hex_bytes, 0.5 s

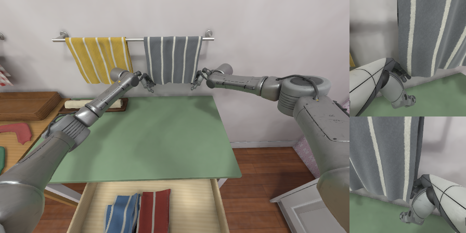R 112 473 742, -58 81 8, -1 -10 100, 47, tips 13 19 134, 25 82 135, 7 82 135, -12 83 131. L -143 481 725, 57 82 8, 0 10 -100, 47, tips 13 -19 134, 25 -82 135, 7 -82 135, -12 -83 132. Base. Head 0 46. Camera 1427, 0 72 69, 100 0 0

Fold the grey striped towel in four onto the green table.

97783168981F7EC80D8F28008008008008008008008008008008008009597D168D7E38017ED90780080080080080080080080080080080C800800800800800800
